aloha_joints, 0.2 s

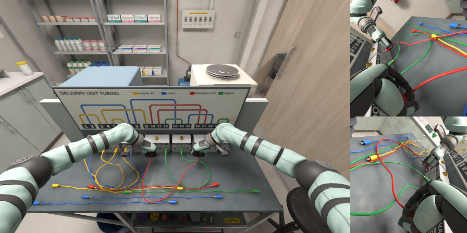R joints 50 42 -57 81 111 -67 -36, 475 -117 57, 0 1 -100, 7 100 1, 0, tips 15 32 90, 16 45 92, 6 37 53. L joints 52 44 -62 81 114 -62 -37, 475 119 54, -1 0 -100, -7 100 0, 0, tips 15 -31 90, 16 -45 91, 6 -38 53. Torso joints 359. Base. Head 0 38. Camera 95 -1 640, 77 0 -64, 0 -100 0
[0.913, 0.764, -1.086, 1.405, 1.988, -1.089, -0.652, 0.00, 0.015, -0.031, 0.090, 0.016, -0.045, 0.091, 0.006, -0.038, 0.053, 0.866, 0.734, -0.993, 1.409, 1.944, -1.163, -0.620, 0.00, 0.015, 0.032, 0.090, 0.016, 0.045, 0.092, 0.006, 0.037, 0.053, 0.359, 0.000, 0.000, 0.000, 0.000, 0.662]

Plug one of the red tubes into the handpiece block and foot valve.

[0.911, 0.726, -1.084, 1.349, 1.996, -1.095, -0.693, 0.00, 0.016, -0.036, 0.088, 0.017, -0.040, 0.089, 0.006, -0.038, 0.052, 0.864, 0.708, -0.989, 1.353, 1.958, -1.176, -0.672, 0.00, 0.016, 0.037, 0.088, 0.017, 0.040, 0.089, 0.006, 0.037, 0.053, 0.359, 0.000, 0.000, 0.000, -0.001, 0.660]
